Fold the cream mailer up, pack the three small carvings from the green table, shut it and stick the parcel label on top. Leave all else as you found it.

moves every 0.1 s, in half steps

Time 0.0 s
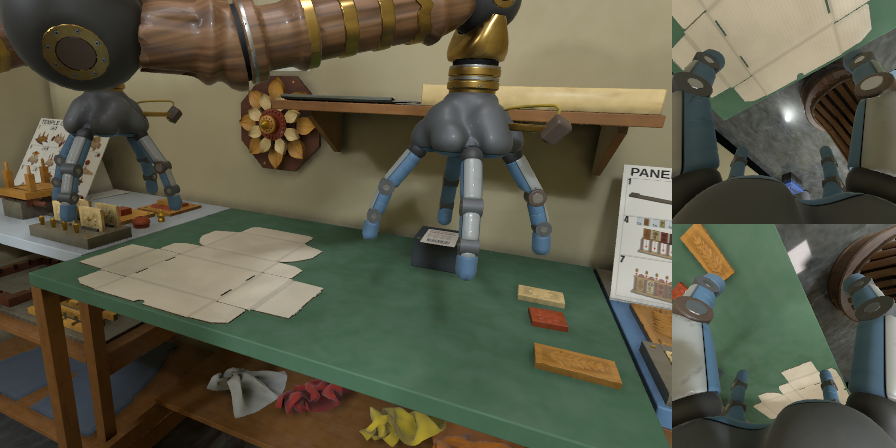C516 R545542377500600500401500515195t500390679i609500679m500609679r391500679e447488344 L409545425500600500599500485195t500610679i610500679m500390679r390500679e364500334

R499498498 L499498498
B498501494
B494503480
B489506463
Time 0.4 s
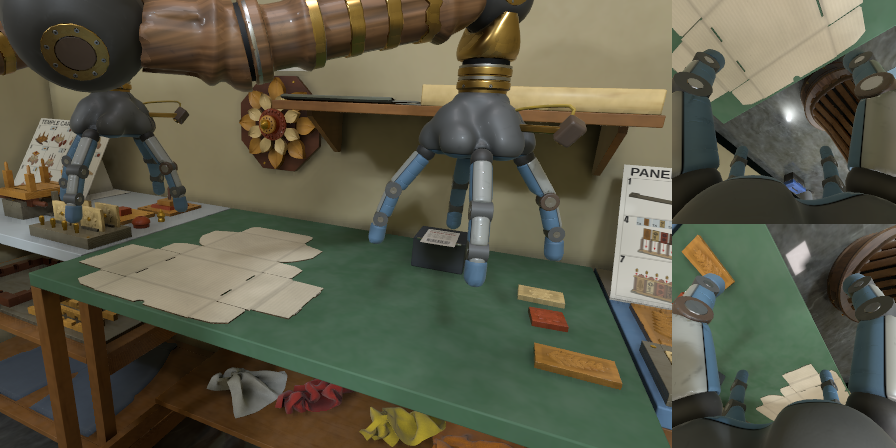C516 R548542370500600499402500519195t500390679i609500679m500609679r391500679e448488342 L413545424500600500598500481195t500610679i610500679m500390679r390500679e365500334

B485508449
B483509442
B484509443
B486508451
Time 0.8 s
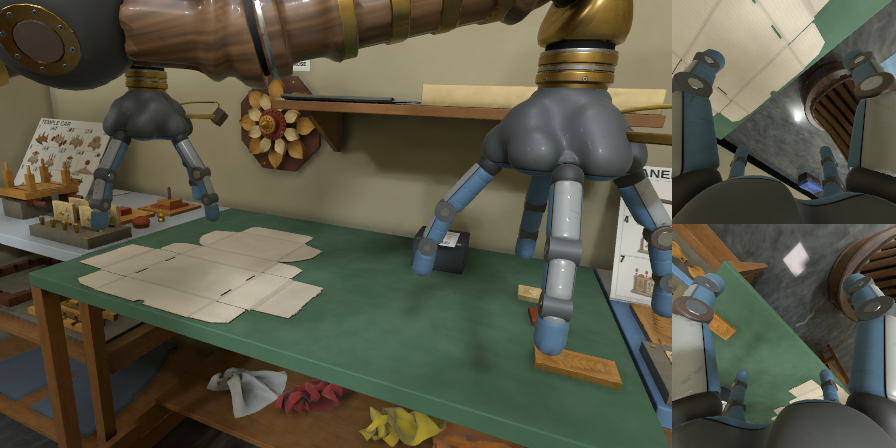C516 R556541338500600500406500535195t500390679i609500679m500609679r391500679e453488328 L433544413500600500594500465195t500610679i610500679m500390679r390500679e370500334

B490505466
B496502484
hold
hold
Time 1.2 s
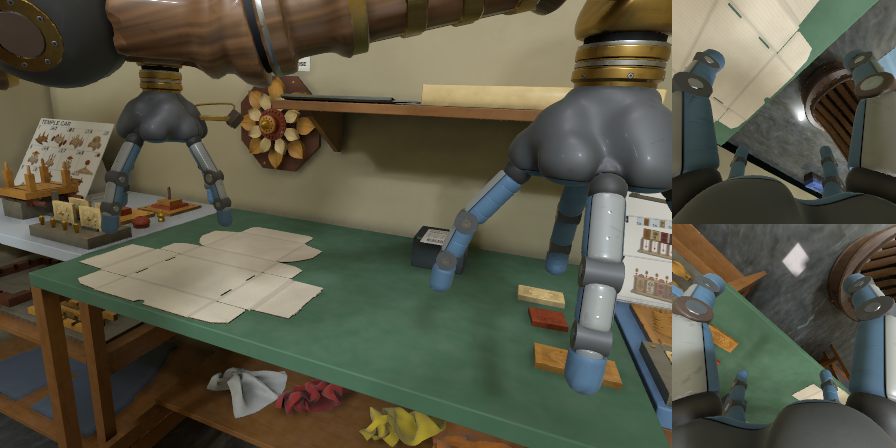C516 R557542331500600500408500539195t500390679i609500679m500609679r391500679e455487323 L437545411500600500592500461195t500610679i610500679m500390679r390500679e372500334

hold
hold
hold
hold
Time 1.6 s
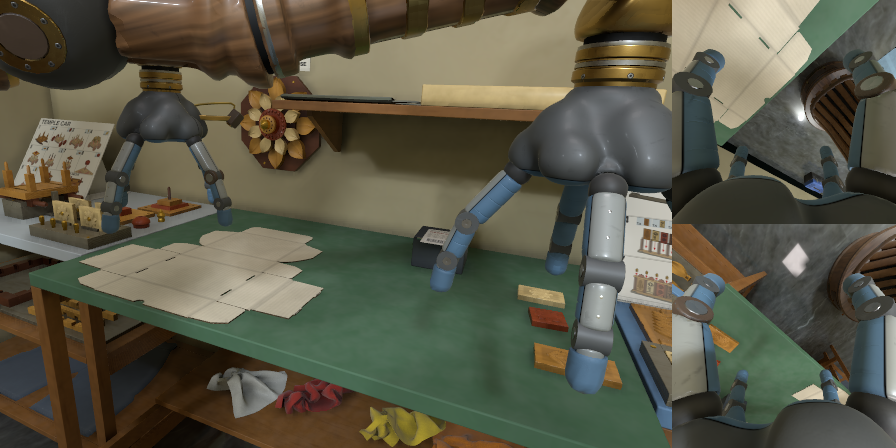C516 R557541330500600500408500539195t500390679i609500679m500609679r391500679e455488323 L437545411500600500592500461195t500610679i610500679m500390679r390500679e372500334

hold
hold
hold
hold
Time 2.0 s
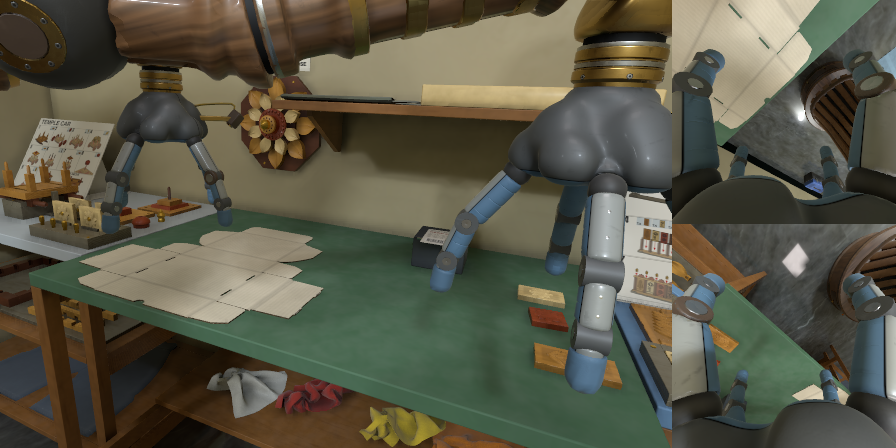C516 R557542331500600500408500539195t500390679i609500679m500609679r391500679e455488323 L438545411500600500592500461195t500610679i610500679m500390679r390500679e372500334

L503498497499502498500
L509500496497504497500
L517502499493506494500
L523502500492510492500
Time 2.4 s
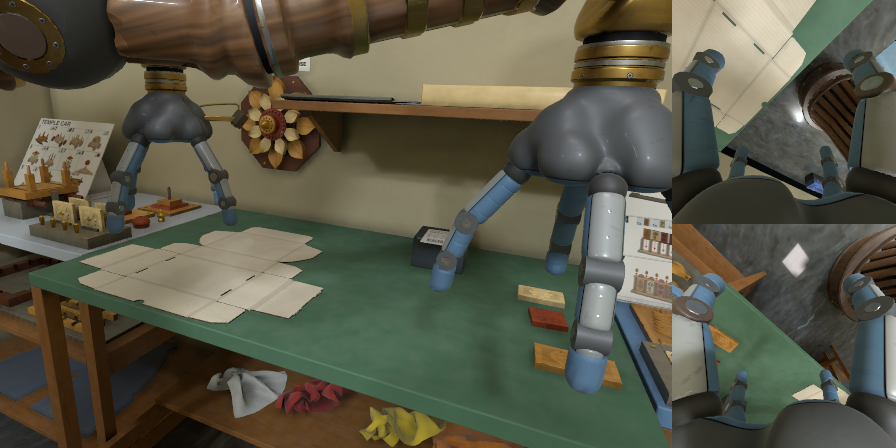C516 R557542330500600500408500539195t500390679i609500679m500609679r391500679e455488323 L441545411503600496590496458195t500610679i610500679m500390679r390500679e373500336

L527500501490512491500e509492527
L531500502489512489500e507490535
L532498505487514486500e509488536
L534496503486516484500e510486538
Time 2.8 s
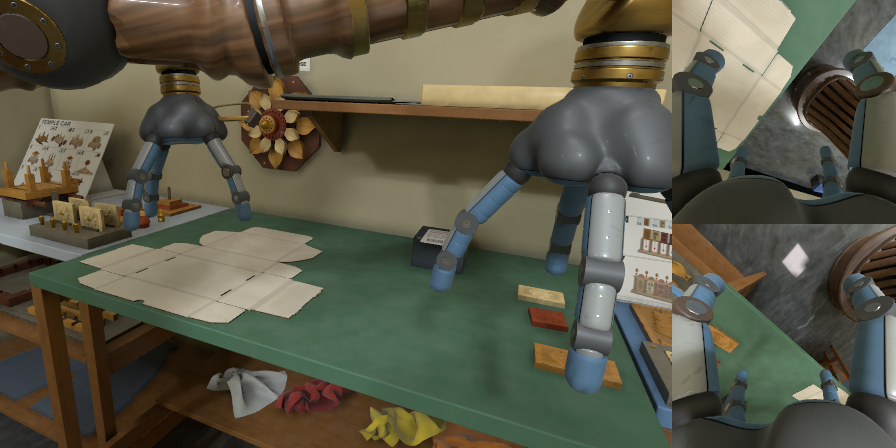C516 R557542330500600500408500539195t500390679i609500679m500609679r391500679e455488323 L448545412511599487585484449195t500610679i610500679m500390679r390500679e374498342

L536494506485518481500e508484544
L533492509483518481500e507482548
L530488511481516480500e506480554
L527484514481516478500e501478556
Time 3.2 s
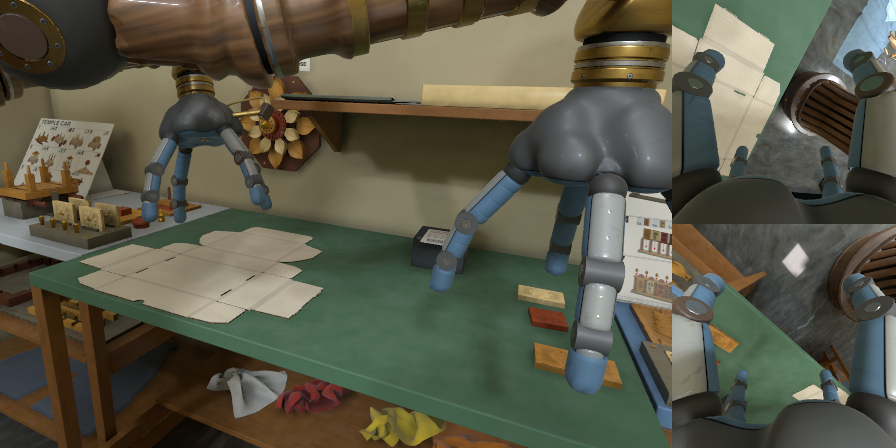C516 R557542330500600500408500539195t500390679i609500679m500609679r391500679e455488323 L456543413522594472574466442195t500610679i610500679m500390679r390500679e376494351

L519482520482516476500e496476559
L512478524482516474500e491472560
L505476528480514474500e488470563
L497472532480512474500e484468566
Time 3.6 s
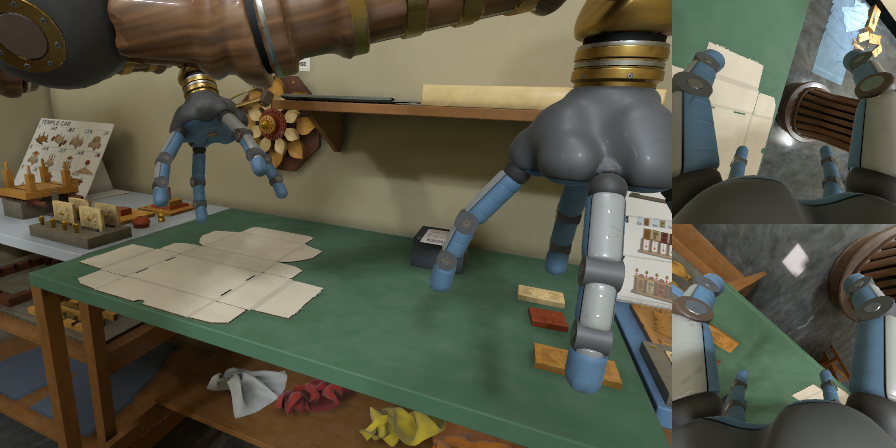C516 R557542330500600500408500539195t500390679i609500679m500609679r391500679e455488323 L460539419534583456558445440195t500610679i610500679m500390679r390500679e374489364

L490470537482510474500e477466566
L480468542482506474500e471464565
L470466548483504472500e468462564
L460464553483502472500e462460560
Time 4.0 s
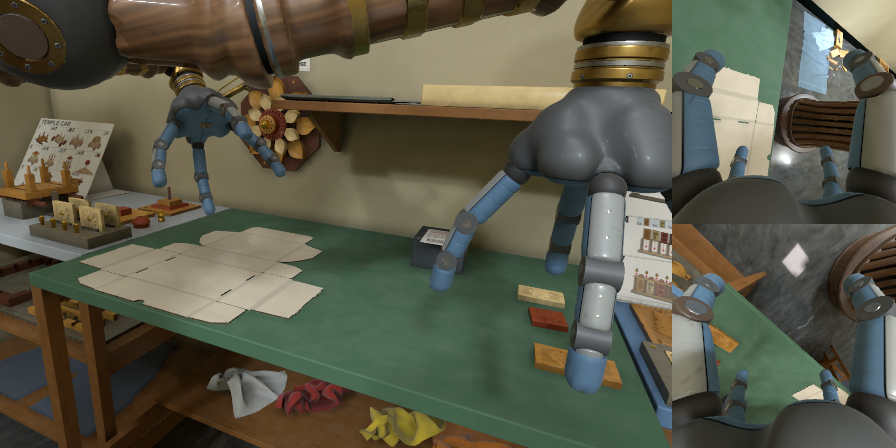C516 R557542330500600500408500539195t500390679i609500679m500609679r391500679e455488323 L455531428546569444542428446195t500610679i610500679m500390679r390500679e367482377

L451462557484498475500e459460559
L444462559486494475500e455460556
R499498498 L437462561488492476500e452458551
L433462562490490476500e453456549
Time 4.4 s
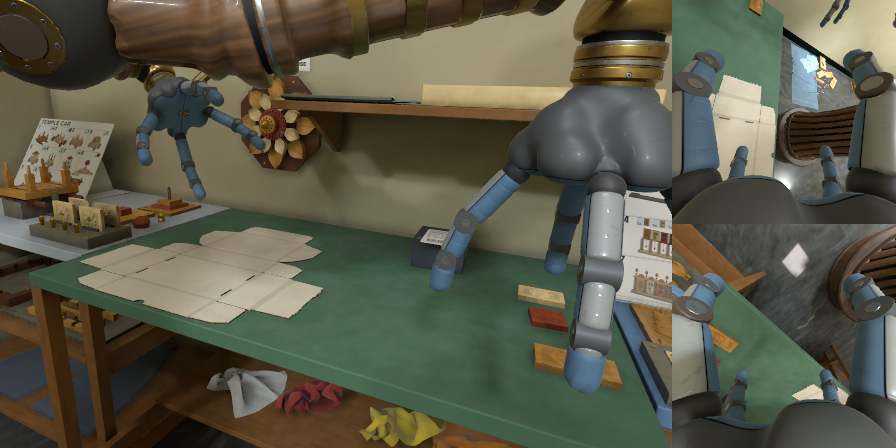C516 R557541330500600500408500539195t500390679i609500679m500609679r391500679e455488323 L443523441560553441530416455195t500610679i610500679m500390679r390500679e357474388

L428462563490488476500e452458545
L424464562491486479500e453458541
L423466561495484482500e455460535
L421466559497484482500e456460531
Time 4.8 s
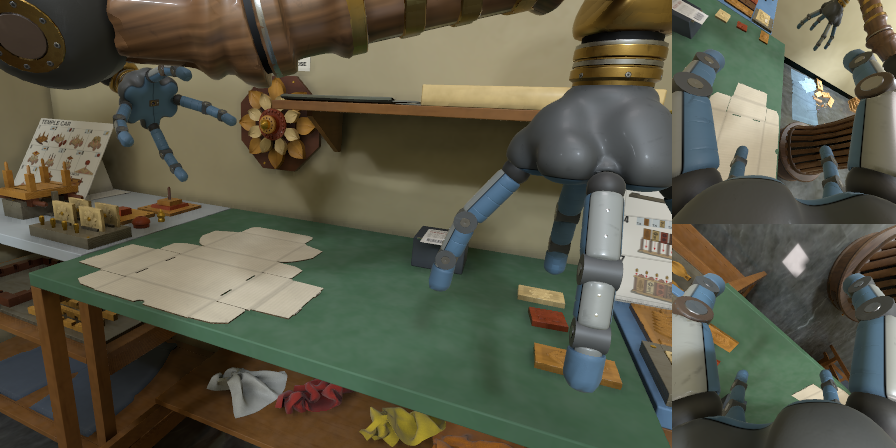C516 R557541331500600500408500539195t500390679i609500679m500609679r391500679e455488323 L427515456574540446521410462195t500610679i610500679m500390679r390500679e345467395

L423468553496484484500e459464528
L426470550497484487500e462466525
L431472545499484487500e467468520
L437476538499486489500e473468515
